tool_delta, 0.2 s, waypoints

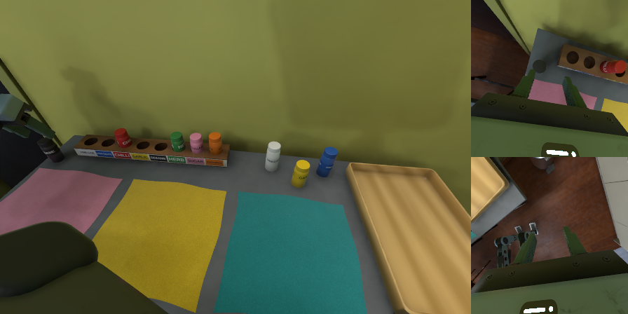R 490 266 -94, 0 100 0, 88 0 -48, 54. L -489 312 421, 4 91 42, 100 -1 -7, 55. Base. Head 29 43. Camera 425, 0 68 73, 100 0 0

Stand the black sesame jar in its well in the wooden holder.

R500500500 L495485507500500500500 B500500500
